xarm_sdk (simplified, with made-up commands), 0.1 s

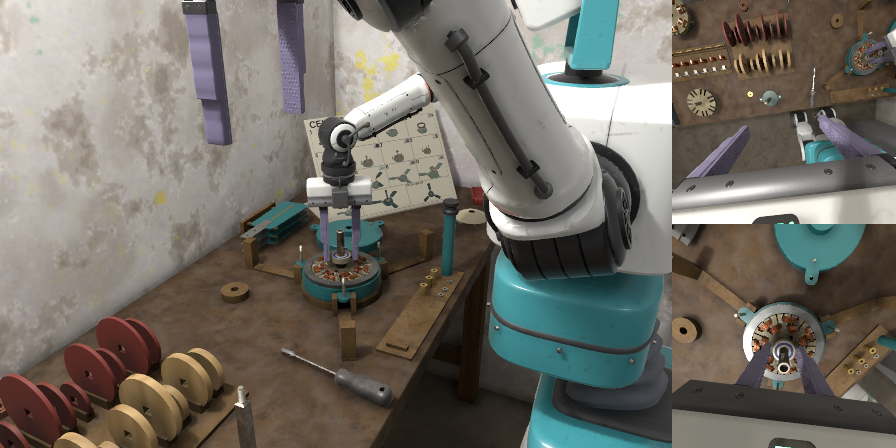R 503 -192 87, 0 0 -100, -87 -50 0, 50. L 362 251 492, 0 0 -100, 0 -100 0, 128. Base. Camera 18 726 626, 43 -80 -41, -89 -46 -3
right.set_servo_cartesian([503.1, -191.5, 87.0, -179.9, -0.2, -60.1])
right.set_gripper_position(331)
left.set_servo_cartesian([362.0, 251.0, 492.5, -180.0, 0.0, 0.0])
left.set_gripper_position(850)
base.move(0.0, 0.0, 0.0)

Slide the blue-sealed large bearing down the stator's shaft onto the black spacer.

right.set_servo_cartesian([503.0, -191.5, 92.0, -179.9, -0.2, -60.2])
left.set_servo_cartesian([362.1, 250.9, 492.4, -180.0, 0.0, 0.0])
base.move(0.1, 0.0, 0.0)
